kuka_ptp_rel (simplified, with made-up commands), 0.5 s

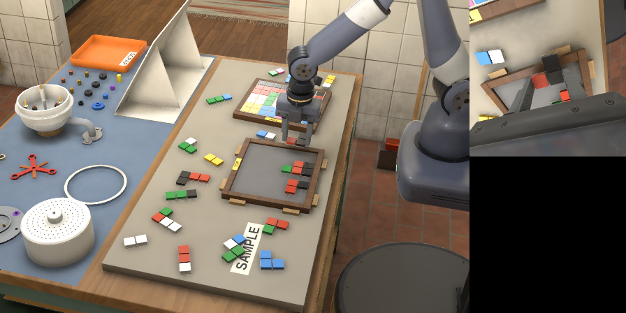R joints -14 33 101 0 46 -73, 445 98 81, 0 0 -100, -100 5 0, 51. Torso joints 501. Base. Camera 261 1429 1035, 20 -77 -61, -97 -26 0

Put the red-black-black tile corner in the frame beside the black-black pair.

PTP_REL {A1 -5.76, A2 -0.36, A3 3.63, A4 0.43, A5 -3.08, A6 2.90}
GRIP(47.3)
